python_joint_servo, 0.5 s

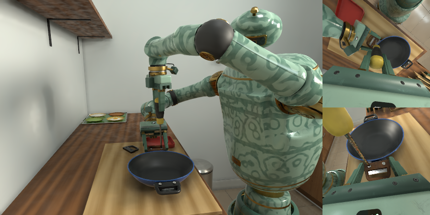R joints 74 54 -75 115 -89 49 -55, 468 -73 70, 5 82 -57, 100 -7 -1, 71. L joints 131 1 -98 83 -92 104 -118, 456 -65 233, -2 -2 -100, -28 96 -1, 29. Torso joints 223. Base. Camera 621 698 384, -22 -96 -19, -97 22 -1
right.servo_j([1.283, 0.938, -1.302, 2.012, -1.549, 0.859, -0.957])
right.gripper.move(0.071)
left.servo_j([2.295, 0.016, -1.712, 1.445, -1.607, 1.810, -2.051])
left.gripper.move(0.029)
torso.move(0.223)
base.move(0.000, 0.000, 0.000)

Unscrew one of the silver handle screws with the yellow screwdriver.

right.servo_j([1.284, 0.939, -1.301, 2.013, -1.547, 0.861, -0.958])
right.gripper.move(0.061)
left.servo_j([2.292, 0.022, -1.704, 1.468, -1.624, 1.820, -0.891])
left.gripper.move(0.000)
base.move(0.000, 0.000, 0.001)
